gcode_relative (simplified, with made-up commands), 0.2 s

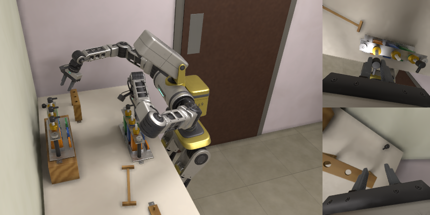R 564 -407 1004, 44 -10 -89, 60 -70 37, 46. L 265 93 1070, 0 0 -100, 1 -100 0, 23. Base. Camera 600 1325 1983, -29 -78 -56, -95 33 3

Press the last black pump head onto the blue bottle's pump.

T1 G91 G1 X32.8 Y-10.9 Z-1.8 A5.8 B-4.3 C-11.9 S45.9
T2 G91 G1 X0.0 Y0.0 Z0.0 A0.0 B0.0 C0.0 S11.7
